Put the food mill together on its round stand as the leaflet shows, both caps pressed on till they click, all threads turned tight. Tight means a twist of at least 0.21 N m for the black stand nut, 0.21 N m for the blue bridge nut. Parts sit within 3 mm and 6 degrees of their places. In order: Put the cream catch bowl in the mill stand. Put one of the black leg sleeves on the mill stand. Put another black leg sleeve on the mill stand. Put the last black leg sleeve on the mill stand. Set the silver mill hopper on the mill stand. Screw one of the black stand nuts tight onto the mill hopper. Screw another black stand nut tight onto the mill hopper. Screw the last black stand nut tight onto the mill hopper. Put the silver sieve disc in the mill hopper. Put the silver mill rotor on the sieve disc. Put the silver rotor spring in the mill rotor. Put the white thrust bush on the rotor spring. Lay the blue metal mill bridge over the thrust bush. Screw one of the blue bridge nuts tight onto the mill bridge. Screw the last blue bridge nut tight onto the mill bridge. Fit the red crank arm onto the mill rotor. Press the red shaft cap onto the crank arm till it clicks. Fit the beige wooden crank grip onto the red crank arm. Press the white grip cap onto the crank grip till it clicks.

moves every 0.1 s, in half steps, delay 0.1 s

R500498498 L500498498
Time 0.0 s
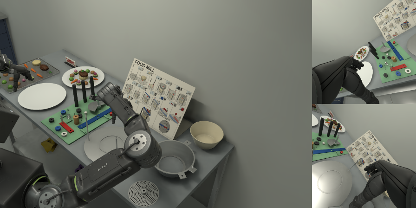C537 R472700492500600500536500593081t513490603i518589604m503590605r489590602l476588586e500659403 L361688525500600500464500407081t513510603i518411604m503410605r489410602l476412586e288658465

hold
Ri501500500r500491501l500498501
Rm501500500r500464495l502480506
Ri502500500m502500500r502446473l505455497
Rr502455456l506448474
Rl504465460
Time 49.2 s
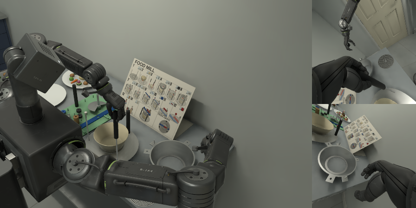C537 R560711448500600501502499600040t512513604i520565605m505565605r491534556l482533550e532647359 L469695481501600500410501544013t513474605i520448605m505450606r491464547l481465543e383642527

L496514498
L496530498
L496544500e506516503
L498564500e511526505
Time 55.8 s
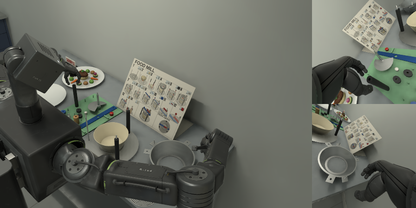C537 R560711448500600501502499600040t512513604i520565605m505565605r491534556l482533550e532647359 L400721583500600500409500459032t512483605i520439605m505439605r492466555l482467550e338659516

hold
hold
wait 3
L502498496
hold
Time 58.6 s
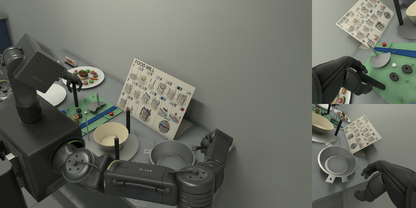C537 R560711448500600501502499600040t512513604i520565605m505565605r491534556l482533550e532647359 L401734583500600500409500459024t513479605i520443605m505443605r492466555l482467550e341662518

Lt500495500i500505500m500505500
Lt500496500
Lt500495500i500505500m500505500
Lt500499500i500505500m500505500
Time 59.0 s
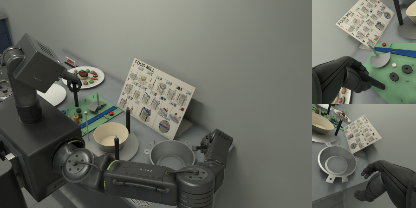C537 R560711448500600501502499600040t512513604i520565605m505565605r491534556l482533550e532647359 L401734583500600500409500459015t513475605i520447605m505447605r492466555l482467550e341662518

Li500501500
Lt500494498i500501499m500501499
Lt501488497i499502499m500501499r500500498l500499499
Lt501484495i499505498m500503497l500500498
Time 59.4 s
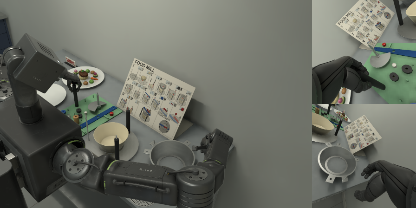C537 R560711448500600501502499600040t512513604i520565605m505565605r491534556l482533550e532647359 L401734583500600500409500459014t513474605i520448605m505448605r492466555l482467549e341662518

L500496496t501487496i499506498m500505497r500500497
L500488496i499507498m500507497l501500498
L500474496r500500498l501500498
L500450496500504500500r500500498
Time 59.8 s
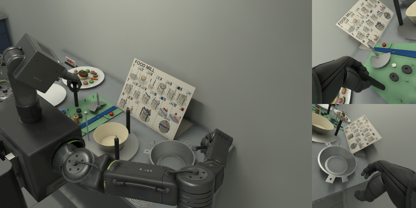C537 R560711448500600501502499600040t512513604i520565605m505565605r491534556l482533550e532647359 L401732583500600500409500459012t512472604i520448605m505448605r492466552l483467547e341662518

L503424490500508500500
L511400469500516500500m500506498r500500498l500500498
L522384443500524500500
L535378414500534500500
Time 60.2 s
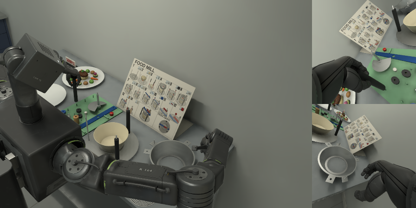C537 R560711448500600501502499600040t512513604i520565605m505565605r491534556l482533550e532647359 L402721581500600500407500464012t512473604i520448605m505448605r492466550l483467545e338660516

L542382393500540500500r500499498l500499499
L549392378500544500500
L553402367498546500500
L557412361498548500500
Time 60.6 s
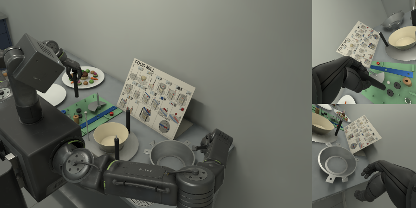C537 R560711448500600501502499600040t512513604i520565605m505565605r491534556l482533550e532647359 L409703564500600501401500484012t512473604i520448605m505448605r492466548l482466544e333658512

L558420355498548500500t502489497r499499499l500499499
L560428350498548500500
L561436348498546500500e513480509
L560448352498542500500e519476512
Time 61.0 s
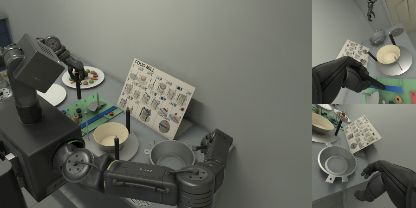C537 R560711448500600501502499600040t512513604i520565605m505565605r491534556l482533550e532647359 L419689539500600501401500513012t513473604i520448605m505449605r491465547l482465543e332656511

L555460363498538500500
L549480380498532500500
L539496399498524498500
L528514426498518498500
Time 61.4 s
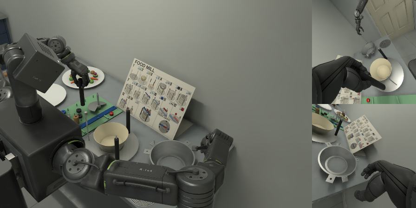C537 R560711448500600501502499600040t512513604i520565605m505565605r491534556l482533550e532647359 L428684519500600501405499531012t513473605i520448605m505449605r491465547l482465543e335653514

L517526452498512498500
L507528475
L503524488498504500500
L499514494
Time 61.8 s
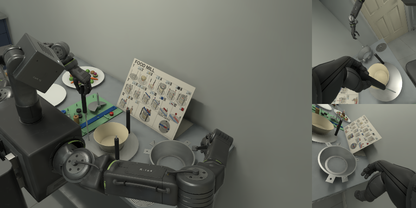C537 R560711448500600501502499600040t512513604i520565605m505565605r491534556l482533550e532647359 L430688514500600500407500536012t513473605i520448605m505449605r491465547l482465543e336653514

L500508498
L498504498
hold
L498500498
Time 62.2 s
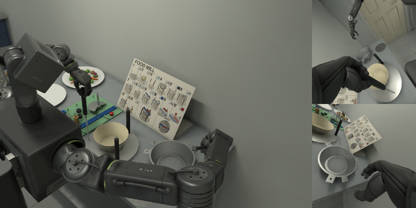C537 R560711448500600501502499600040t512513604i520565605m505565605r491534556l482533550e532647359 L430690513500600500407500536012t513473605i520448605m505449605r491465547l482465543e336653515

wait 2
L498500500500500498500
L496500502500500496500
L496504504498500496500
L496508502
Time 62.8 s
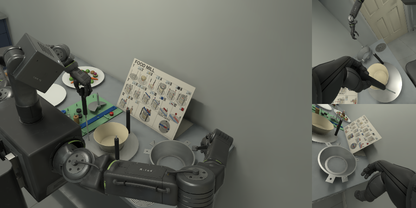C537 R560711448500600501502499600040t512513604i520565605m505565605r491534556l482533550e532647359 L430690514501600499407501536012t513473605i520448605m505449605r491465547l482465543e336654514

L498510500500500498500
L498512498
L498512498
L498512498
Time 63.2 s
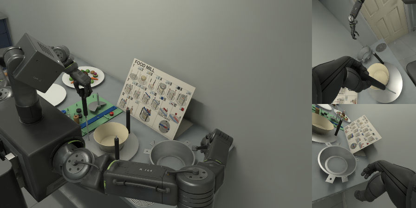C537 R560711448500600501502499600040t512513604i520565605m505565605r491534556l482533550e532647359 L430692514502600499407502536012t513473605i520448605m505449605r491465547l482465543e335654514

L498512498
L498512498
L498510498
hold
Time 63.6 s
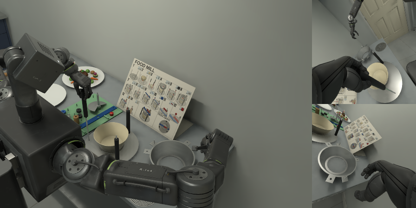C537 R560711448500600501502499600040t512513604i520565605m505565605r491534556l482533550e532647359 L430694514502600499407502536012t513473605i520448605m505449605r491465547l482465543e335655514

hold
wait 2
L498506498
L498514498
L498530498
